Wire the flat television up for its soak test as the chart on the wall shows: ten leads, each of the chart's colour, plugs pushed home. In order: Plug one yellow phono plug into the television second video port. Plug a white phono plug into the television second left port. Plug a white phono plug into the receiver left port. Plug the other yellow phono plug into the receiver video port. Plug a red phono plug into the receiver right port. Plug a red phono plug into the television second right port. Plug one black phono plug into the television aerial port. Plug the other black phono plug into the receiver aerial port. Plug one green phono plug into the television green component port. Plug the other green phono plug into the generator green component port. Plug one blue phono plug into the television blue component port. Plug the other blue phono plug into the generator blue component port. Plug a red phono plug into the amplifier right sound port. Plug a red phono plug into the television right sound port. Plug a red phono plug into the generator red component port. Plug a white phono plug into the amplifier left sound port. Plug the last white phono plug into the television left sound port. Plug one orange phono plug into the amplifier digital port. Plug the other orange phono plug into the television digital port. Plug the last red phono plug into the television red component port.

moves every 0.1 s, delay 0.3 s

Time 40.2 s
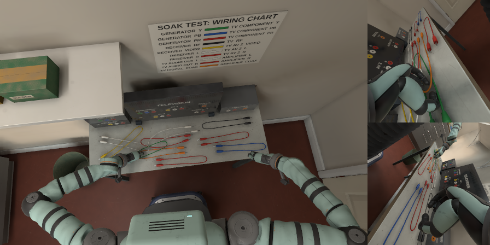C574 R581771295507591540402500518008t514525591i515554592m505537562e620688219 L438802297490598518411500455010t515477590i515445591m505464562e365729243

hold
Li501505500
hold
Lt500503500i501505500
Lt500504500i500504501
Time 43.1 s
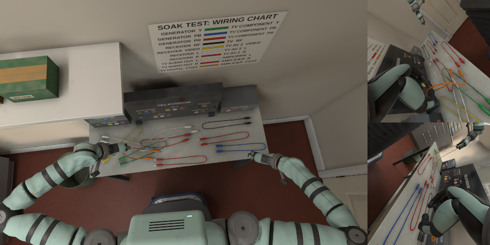C574 R581770295507591540402500518008t514525591i515554592m505537562e620688219 L433751298494598520404500471000t515471591i517458592m505462554e361697235

L509462495499506500500
L509466495500505500500
L508471496500505500500
L505481497500503499500t500496499i500503498m500500501
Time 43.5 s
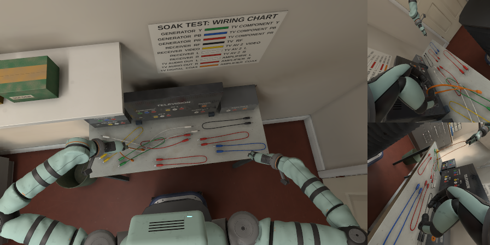C574 R581770295507591540402500518008t514525591i515554592m505537562e620688219 L436734297496598520402500482000t515471591i517458592m505462554e362691235

L502492498t500497499
Lm500501502
hold
hold
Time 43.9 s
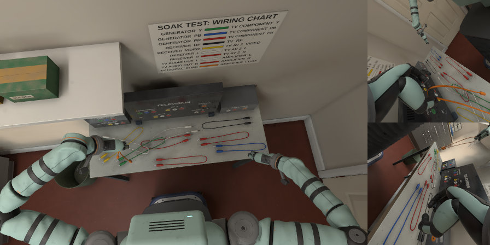C574 R581771295507591540402500518008t514525591i515554592m505537562e620688219 L439722295498598520401500488000t515471591i517458592m505462554e364688237

Lm500500501
hold
hold
Lm500500501
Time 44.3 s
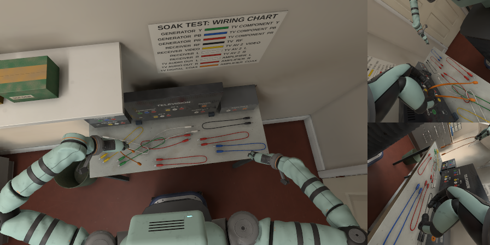C574 R581770295507591540402500518008t514525591i515554592m505537562e620688219 L439721295498598520401500488000t515470591i516457592m505463556e364688237

hold
hold
hold
hold
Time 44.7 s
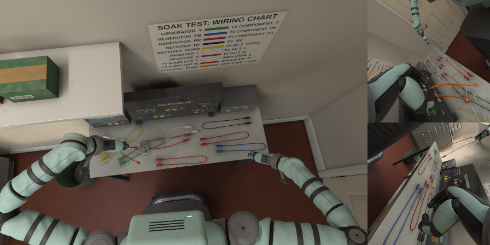C574 R581770295507591540402500518008t514525591i515554592m505537562e620688219 L439721295498598520401500488000t515470591i516457592m506463557e364688237

hold
hold
hold
hold
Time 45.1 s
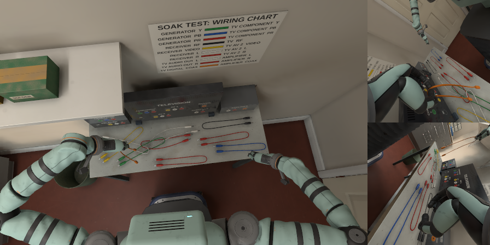C574 R581770295507591540402500518008t514525591i515554592m505537562e620688219 L439721295498598520401500488000t515470591i516457592m506463557e364688237

hold
hold
hold
hold
